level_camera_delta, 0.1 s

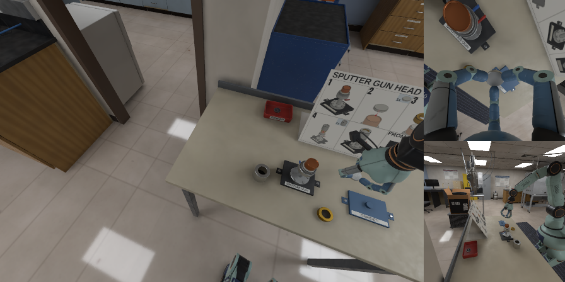R 428 484 203, 9 98 15, 100 -9 1, 26, tips 0 -21 132, 19 11 132, -18 10 132. Base. Camera 638, 0 83 56, 100 0 0

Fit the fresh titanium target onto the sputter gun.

R450500530491500506485t500503499i496498498m504498498 B500500500
